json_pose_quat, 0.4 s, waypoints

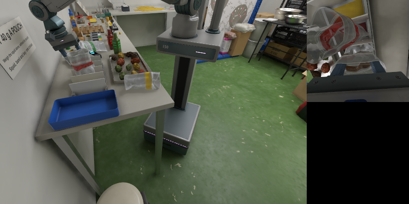R 491 -421 929, -16 15 -97, 58 -78 -22, 59. Base. Camera 938 211 1236, -68 -31 -66, -42 91 0
{"arm": {"position": [0.491, -0.421, 0.929], "rotation": [0.100, -0.943, -0.314, 0.053], "gripper": 0.059}, "base": [0.000, 0.000, 0.000]}

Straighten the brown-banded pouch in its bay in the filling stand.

{"arm": {"position": [0.490, -0.422, 0.930], "gripper": 0.064}}
